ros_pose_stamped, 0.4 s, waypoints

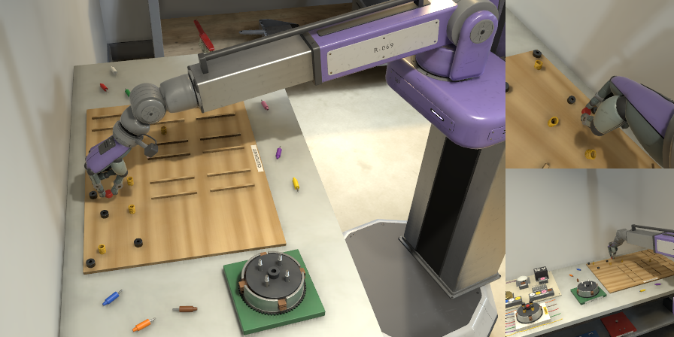R 857 -99 907, 0 0 -100, 99 -13 0, 0, tips 15 38 121, 16 63 122, 7 32 73, -8 28 65, -17 30 57. Base. Camera 997 916 1847, -32 -67 -67, -90 43 0
pose: {position: {x: 0.8574, y: -0.0992, z: 0.9070}, orientation: {x: 0.751, y: 0.660, z: 0.001, w: 0.000}}
gripper: {position: 0.0000}
thumb: {thumb_x: 0.0153, thumb_y: 0.0376, thumb_z: 0.1212}
index: {index_x: 0.0157, index_y: 0.0627, index_z: 0.1223}
middle: {middle_x: 0.0068, middle_y: 0.0317, middle_z: 0.0726}
ring: {ring_x: -0.0076, ring_y: 0.0279, ring_z: 0.0655}
little: {little_x: -0.0168, little_y: 0.0304, little_z: 0.0573}
base: {forward: 0.0000, left: 0.0000, turn_left: 0.000}

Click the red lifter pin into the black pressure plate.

pose: {position: {x: 0.8390, y: -0.0681, z: 0.9870}, orientation: {x: 0.751, y: 0.660, z: 0.001, w: 0.000}}
thumb: {thumb_x: 0.0203, thumb_y: 0.0692, thumb_z: 0.1029}
index: {index_x: 0.0226, index_y: 0.0272, index_z: 0.1063}
middle: {middle_x: 0.0068, middle_y: 0.0323, middle_z: 0.0710}
ring: {ring_x: -0.0085, ring_y: 0.0290, ring_z: 0.0632}
little: {little_x: -0.0163, little_y: 0.0309, little_z: 0.0575}
base: {forward: 0.0000, left: -0.0001, turn_left: 0.000}
